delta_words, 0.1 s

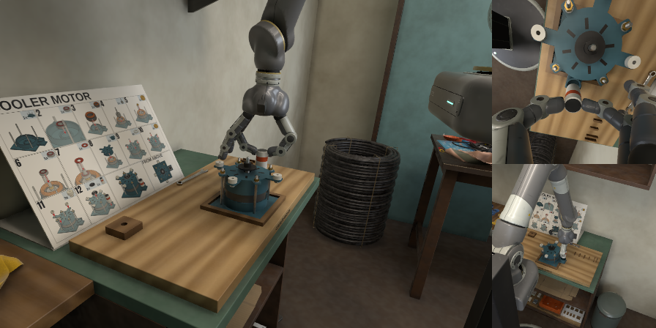R 55 249 782, 0 100 0, -98 0 22, 25, tips 0 -27 157, 30 94 176, 0 22 160, -30 94 176. Camera 379, 2 34 94, 100 -6 0

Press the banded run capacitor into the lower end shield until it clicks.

R near 1 tipaway 0 close 15t500504498i500500500m500493497r500500500
